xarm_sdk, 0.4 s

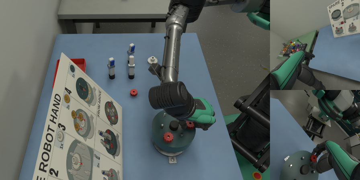R 496 -137 110, 0 0 -100, -94 35 0, 21, tips 14 29 125, 24 65 126, 5 64 126, -10 43 56, -22 42 51. L 543 178 241, 0 0 -100, -100 0 0, 96, tips 15 12 123, 21 -106 124, 4 -106 125, -12 -107 122, -28 -104 102. Base. Camera 849 9 686, -42 -46 -78, -75 66 2
right.set_servo_cartesian([496.0, -137.1, 109.7, 179.9, 0.0, -110.5])
right.set_gripper_position(184)
right.move_thumb(14.0, 28.9, 124.5)
right.move_index(24.1, 65.2, 125.6)
right.move_middle(4.8, 64.0, 126.3)
right.move_ring(-10.1, 42.6, 55.9)
right.move_little(-21.9, 41.7, 50.8)
left.set_servo_cartesian([542.5, 178.4, 241.2, 179.9, 0.0, -90.0])
left.set_gripper_position(850)
left.move_thumb(15.1, 12.0, 123.1)
left.move_index(21.1, -105.7, 124.2)
left.move_middle(4.0, -106.2, 125.3)
left.move_ring(-12.5, -106.9, 121.5)
left.move_little(-28.1, -104.4, 102.2)
base.move(0.0, 0.0, 0.0)

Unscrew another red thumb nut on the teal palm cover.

right.set_servo_cartesian([494.8, -138.2, 117.2, 180.0, 0.0, -155.5])
right.set_gripper_position(284)
right.move_thumb(14.9, 23.4, 124.5)
right.move_index(24.0, 71.2, 125.6)
right.move_middle(5.4, 71.1, 125.4)
right.move_ring(-10.0, 40.6, 58.4)
right.move_little(-21.4, 39.7, 52.8)
left.set_servo_cartesian([542.4, 177.8, 241.6, 180.0, 0.0, -90.0])
